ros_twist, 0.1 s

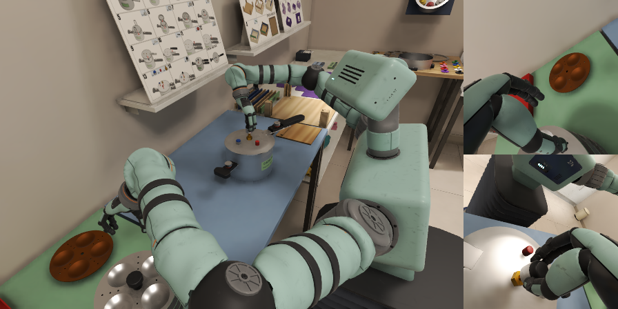R 526 -200 192, 0 0 -100, -73 69 1, 19, tips 13 23 104, 20 54 105, 5 56 105. L 542 384 217, 0 0 -100, -91 -41 0, 59, tips 12 -4 104, 18 -75 105, 3 -76 105. Base. Camera 113 611 685, 44 -70 -56, -87 -49 -5

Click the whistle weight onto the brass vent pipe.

right_twist: {linear: {x: -0.006, y: 0.002, z: -0.004}, angular: {x: 0.00, y: 0.00, z: 0.00}}
right_gripper: {position: 0.005}
right_thumb: {thumb_x: 0.000, thumb_y: 0.000, thumb_z: 0.000}
right_index: {index_x: 0.000, index_y: 0.000, index_z: 0.000}
right_middle: {middle_x: 0.000, middle_y: 0.000, middle_z: 0.000}
left_twist: {linear: {x: 0.000, y: 0.000, z: 0.000}, angular: {x: 0.00, y: 0.00, z: 0.00}}
left_gripper: {position: 0.059}
left_thumb: {thumb_x: 0.000, thumb_y: 0.000, thumb_z: 0.000}
left_index: {index_x: 0.000, index_y: 0.000, index_z: 0.000}
left_middle: {middle_x: 0.000, middle_y: 0.000, middle_z: 0.000}
cmd_vel: {linear: {x: 0.000, y: 0.000}, angular: {z: 0.00}}
